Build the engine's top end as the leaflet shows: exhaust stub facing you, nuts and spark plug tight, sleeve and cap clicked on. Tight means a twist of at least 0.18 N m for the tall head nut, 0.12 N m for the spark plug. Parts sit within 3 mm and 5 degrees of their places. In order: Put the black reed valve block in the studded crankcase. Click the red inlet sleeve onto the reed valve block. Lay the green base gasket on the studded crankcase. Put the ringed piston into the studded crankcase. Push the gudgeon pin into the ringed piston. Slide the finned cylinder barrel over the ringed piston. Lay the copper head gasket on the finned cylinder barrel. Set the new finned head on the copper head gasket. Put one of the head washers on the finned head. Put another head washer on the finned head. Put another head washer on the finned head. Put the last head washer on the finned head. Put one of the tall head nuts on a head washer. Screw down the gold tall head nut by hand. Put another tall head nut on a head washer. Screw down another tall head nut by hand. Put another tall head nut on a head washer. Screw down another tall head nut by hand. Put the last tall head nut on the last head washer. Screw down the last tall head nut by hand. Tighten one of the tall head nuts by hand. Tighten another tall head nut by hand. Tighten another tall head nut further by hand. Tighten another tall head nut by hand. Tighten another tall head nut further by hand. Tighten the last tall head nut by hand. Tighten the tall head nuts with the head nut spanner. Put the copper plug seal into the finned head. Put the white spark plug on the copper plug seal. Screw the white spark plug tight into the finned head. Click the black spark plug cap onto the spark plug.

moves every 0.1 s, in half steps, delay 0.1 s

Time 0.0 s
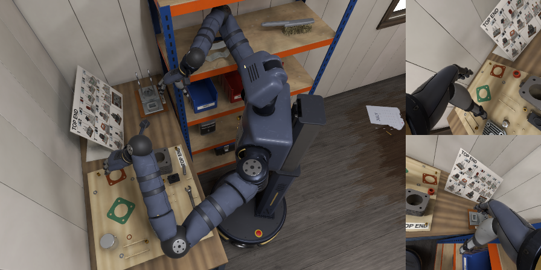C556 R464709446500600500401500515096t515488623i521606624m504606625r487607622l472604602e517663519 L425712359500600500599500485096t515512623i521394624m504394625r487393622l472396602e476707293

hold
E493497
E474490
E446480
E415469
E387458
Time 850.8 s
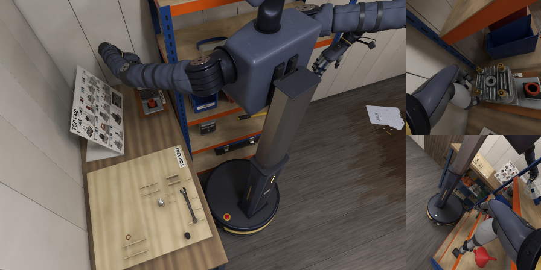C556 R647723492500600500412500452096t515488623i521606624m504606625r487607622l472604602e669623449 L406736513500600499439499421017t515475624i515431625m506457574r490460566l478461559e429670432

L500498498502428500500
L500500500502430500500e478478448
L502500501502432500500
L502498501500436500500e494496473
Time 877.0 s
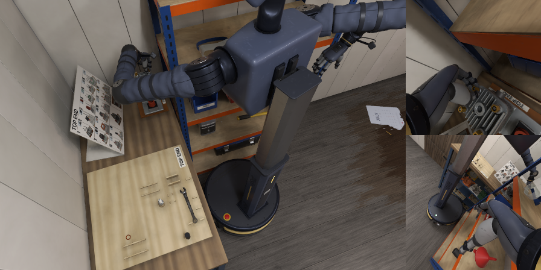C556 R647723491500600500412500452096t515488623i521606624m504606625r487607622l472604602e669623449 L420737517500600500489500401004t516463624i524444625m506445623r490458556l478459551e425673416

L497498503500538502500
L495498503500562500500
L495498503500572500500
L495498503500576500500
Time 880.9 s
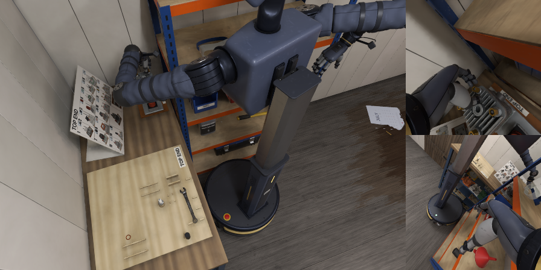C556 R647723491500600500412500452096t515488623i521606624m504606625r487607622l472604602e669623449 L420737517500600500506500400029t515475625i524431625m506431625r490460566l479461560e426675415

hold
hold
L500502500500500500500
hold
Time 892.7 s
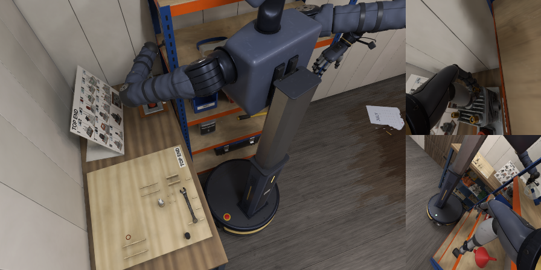C556 R647723491500600500412500452096t515488623i521606624m504606625r487607622l472604602e669623448 L420737517500600501571501429006t515465624i523444625m506445624r490460559l479461553e429680419

hold
L499500502500534500500r500499499l500499499
L499500502500566498500
L499500502500576498500
L500500502500574500500t501484494r499499499l500499499
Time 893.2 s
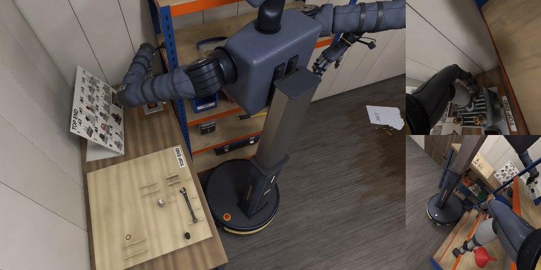C556 R647723491500600500412500452096t515488623i521606624m504606625r487607622l472604602e669623449 L420737517500600500552500414006t515466624i523445625m506445624r490459557l478459552e427678416

L500500502500548500500
L500500502502518500500
hold
hold
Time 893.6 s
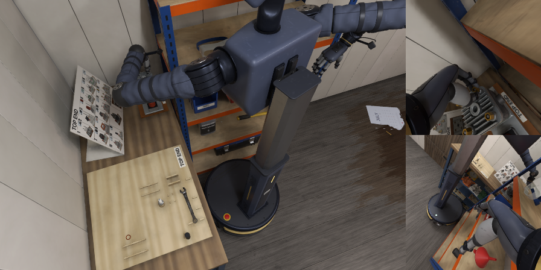C556 R647723491500600500412500452096t515488623i521606624m504606625r487607622l472604602e669623448 L420737517500600500519500402006t515466624i523444625m506445624r490458556l478458551e425674414

L500500502500530500500e494480508
L500500502500558500500
L499500502500568500500t501486496i499507498m500503499r500499499
L500500502500568500500t501484495i499508497m500504498
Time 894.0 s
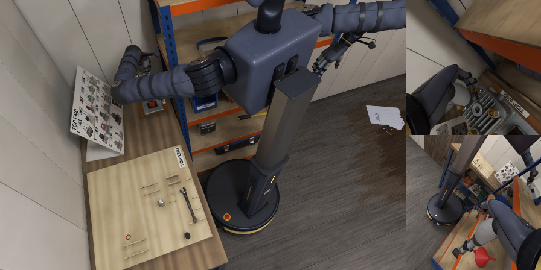C556 R647723491500600500412500452096t515488623i521606624m504606625r487607622l472604602e669623449 L420737517500600500504500400006t515465624i523444625m506445624r490458556l478458551e424672416

L501498504500556500500
L501500504500530498500
hold
L502498501
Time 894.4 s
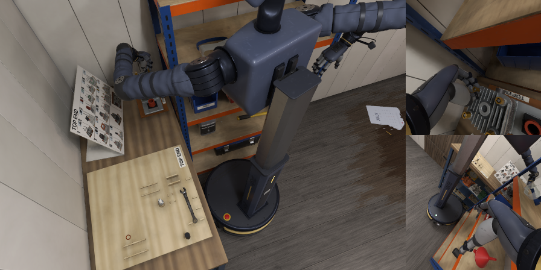C556 R647723491500600500412500452096t515488623i521606624m504606625r487607622l472604602e669623449 L420737517500600500461500408005t515465624i524445625m506446624r490457556l478458551e426673421

hold
hold
L502500501500532500500
L502500501500566500500
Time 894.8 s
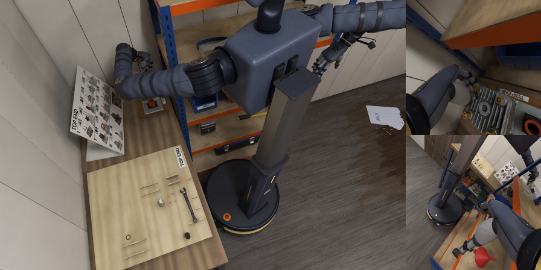C556 R647723491500600500412500452096t515488623i521606624m504606625r487607622l472604602e669623449 L420737517500600500460500408004t514465624i525445625m506446624r490457556l478458551e426673421

L503500503498580500500t502484494i497510496m500504499
L503500503498574500500
L503500503500546500500
L502500501500518500500
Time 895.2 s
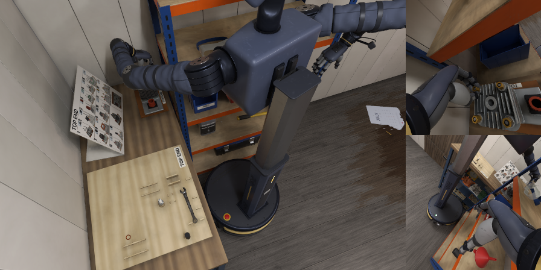C556 R647723491500600500412500452096t515488623i521606624m504606625r487607622l472604602e669623449 L420737517500600500420500440004t515464624i524444625m506447624r490457555l478458551e433672438

hold
L502500502
Lt502488496i498508497m500501499
Lt501496499i499503499m500501500
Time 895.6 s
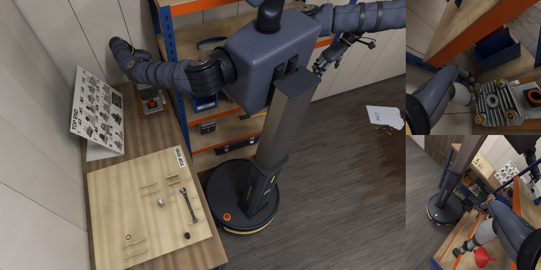C556 R647723491500600500412500452096t515488623i521606624m504606625r487607622l472604602e669623449 L420737517500600501416501446004t515464624i524444625m506447624r490457555l478458551e434671441

Lt500501500i500499500m500499500
Lt500502500i500498500m500498500
Lt500502500i500497500m500496500
Lt500503500i500496500m500495501
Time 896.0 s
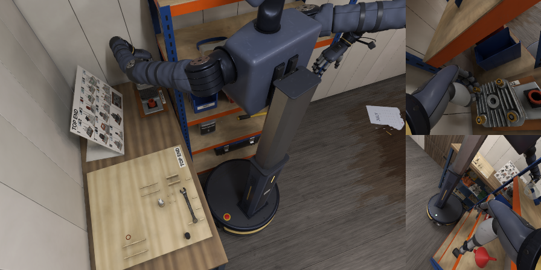C556 R647723491500600500412500452096t515488623i521606624m504606625r487607622l472604602e669623449 L420737518500600500416500446009t515468624i524442625m506446624r490457555l478458551e434671441

Lt500509500i500490500m500487501r500502504l501502504
Lt500509500r500501503l500501503
Lt500504500m500492500r500502506l501502506
Li499498500r500501504l500501503
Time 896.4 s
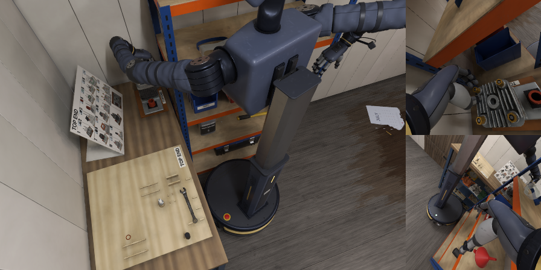C556 R647723491500600500412500452096t515488623i521606624m504606625r487607622l472604602e669623449 L420737518500600500416500446028t515476624i524433625m506433625r490459559l478459554e434671441

Ll500500503
Lr500500502l500500502
Lr500500502
Lr500500502
Lr500500502l501500501
Lr500500502
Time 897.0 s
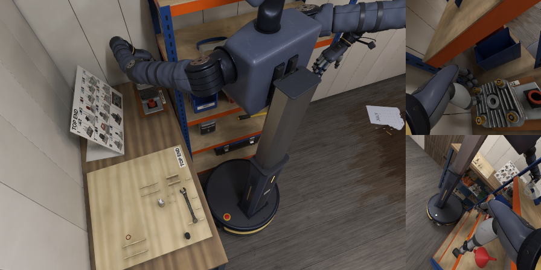C556 R647723491500600500412500452096t515488623i521606624m504606625r487607622l472604602e669623449 L420737518500600500416500446029t515475624i523432625m506432625r490460565l478461559e434671441

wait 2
L499498496
L497498495500494500500
L497500495500466500500
L497502497500436500500e462512414
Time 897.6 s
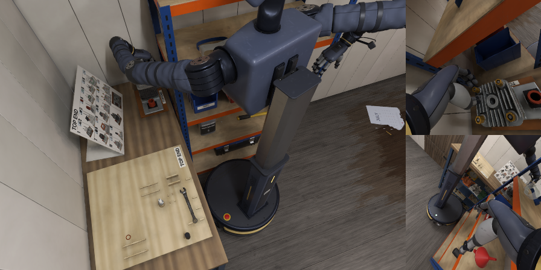C556 R647723491500600500412500452096t515488623i521606624m504606625r487607622l472604602e669623449 L420736517500600500417500445029t515475624i523432625m506432625r490460566l479461559e433671440

L499500496500420500500
L500498498501416498500
L502498500502420500500
L502498501502426500500
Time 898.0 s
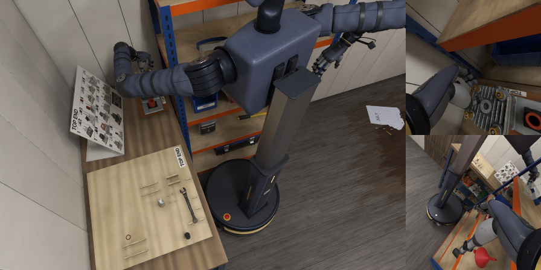C556 R647723491500600500412500452096t515488623i521606624m504606625r487607622l472604602e669623449 L420737517500600499457500410029t515475624i523432625m506432625r490460566l479461559e427673422

L504500501502428500500e494506466
L502500501501426498500e511538475
L500500502500424500500e528564487
L498500499500418500500e535564502
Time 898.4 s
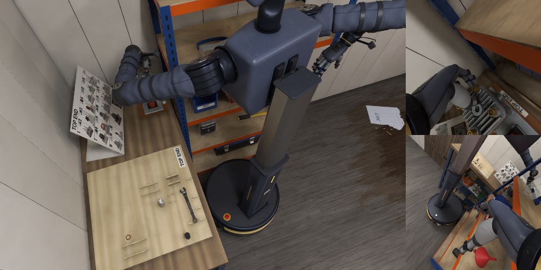C556 R647723491500600500412500452096t515488623i521606624m504606625r487607622l472604602e669623449 L420736517501600500511500401029t515475624i523432625m506432625r490460566l479461559e426675414

L498500499500410500500
L498500500500420500500
L500500502500454502500
hold
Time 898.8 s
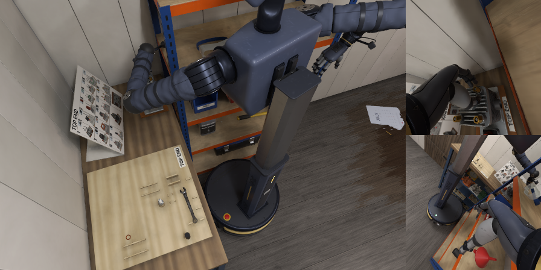C556 R647723491500600500412500453096t515488623i521606624m504606625r487607622l472604602e669623449 L420736517501600501561500421029t515475624i523432625m506432625r490460566l479461559e432686416

hold
hold
hold
Lt500497500i500502500m500501500
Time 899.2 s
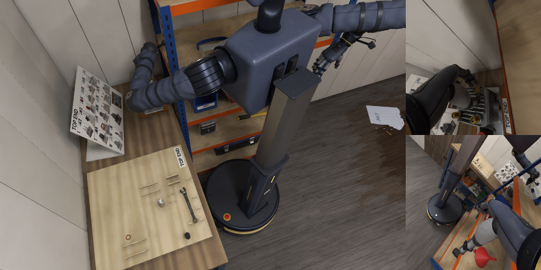C556 R647723491500600500412500452096t515488623i521606624m504606625r487607622l472604602e669623449 L420736517500600501570501429029t515475624i523432625m506432625r490460566l479461559e433687417

Lt500495500i500504500m500504500
Lt500495500i500504500
Lt500495500i500504500m500504500
Lt500496500i500504500m500504500
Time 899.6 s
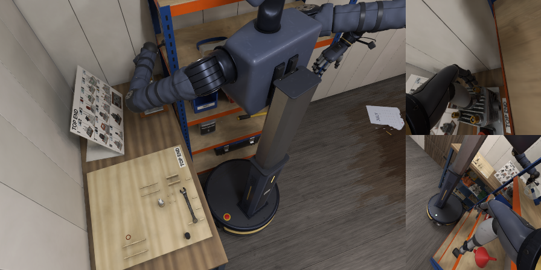C556 R647723491500600500412500452096t515488623i521606624m504606625r487607622l472604602e669623449 L420736517500600501570501429021t515471624i523435625m506435625r490460566l479461559e433687417

Lt500496500i500505500m500504500
Lt500496500i500505500m500504500
Lt500496500i500505500m500504500
Lt500501500m500504501
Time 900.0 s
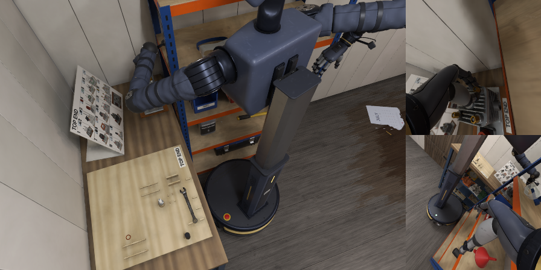C556 R647723491500600500412500452096t515488623i521606624m504606625r487607622l472604602e669623449 L420736517500600501570501429012t515467625i523441625m506440625r490460566l479461559e433687417

Lt500496499i500501499m500500499
Lt501491497i499503498m500501498r500500498l500500499
Lm500500499r500500497l500500497
Lm500501500r500500497
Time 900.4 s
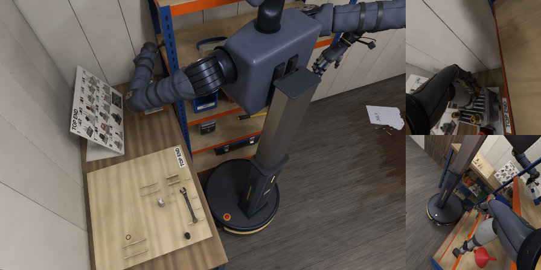C556 R647723491500600500412500452096t515488623i521606624m504606625r487607622l472604602e669623449 L420737517500600501570501429008t514465624i523442625m506443624r490460565l479460558e433687417

Lt502492498i499505499m500501500r500500497l501499498
Lt502492498r500500497l501499498
Lm500501500l501499498
Lt502490497i499506498m500502499r500500497l500500498
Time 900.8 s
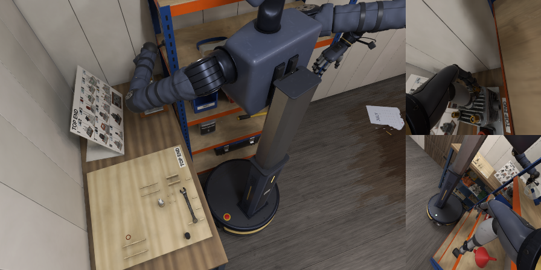C556 R647723491500600500412500452096t515488623i521606624m504606625r487607622l472604602e669623449 L420736517500600501570501429007t514464624i523442625m506443624r490460562l479460556e433687417

Lt502489497l500500498
Lm500502499r500499497l500500498
Lt502488496i499507497l500499498
Lt503486495i499508497m500503499
L499500502500502500500t503485495r500499499l500499499
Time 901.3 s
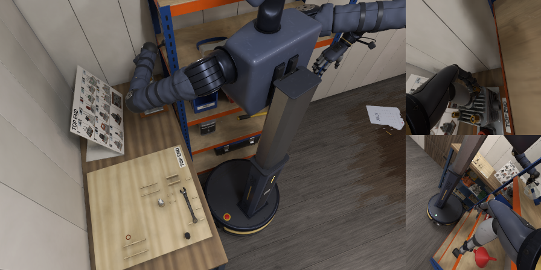C556 R647723491500600500412500452096t515488623i521606624m504606625r487607622l472604602e669623449 L420736517500600501570501429005t514464624i524443625m506445623r490459557l478459552e433687417

L499500502500520500500t503484494i498509497m500503499
L499500502500542500500r500499499
L499500502500554500500r500499499
L499500502500556500500
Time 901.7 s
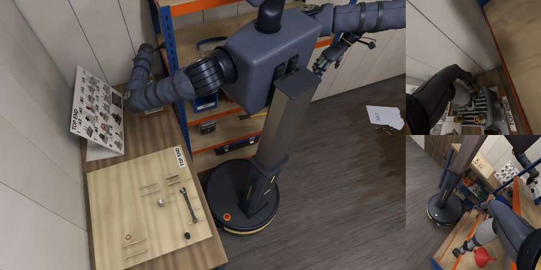C556 R647723491500600500412500452096t515488623i521606624m504606625r487607622l472604602e669623449 L420737517500600501555501416004t515464624i523442625m506446623r490458556l478458551e432686415

L499500502500538500500
L499500502500516500500
hold
hold
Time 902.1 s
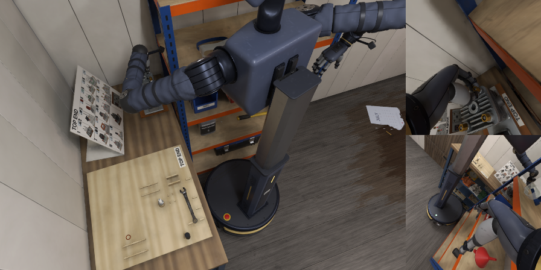C556 R647723491500600500412500452096t515488623i521606624m504606625r487607622l472604602e669623449 L420736517500600500534500406004t515464624i523442625m506446623r490458556l478458551e429682414

L500500502500524498500
L500500502500548498500
L500500502500556500500
L501500504500554500500
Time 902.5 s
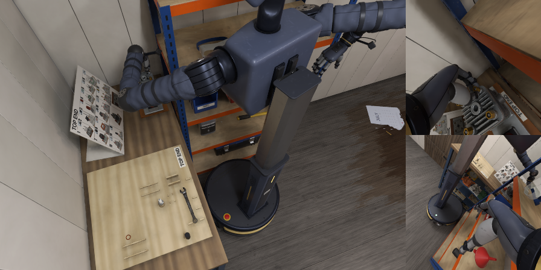C556 R647723491500600500412500452096t515488623i521606624m504606625r487607622l472604602e669623449 L420737517501600500512500401004t515463624i523442625m506446623r490458556l478458551e428681414

L501500504502534500500
L500498502502512500500
hold
L500500502
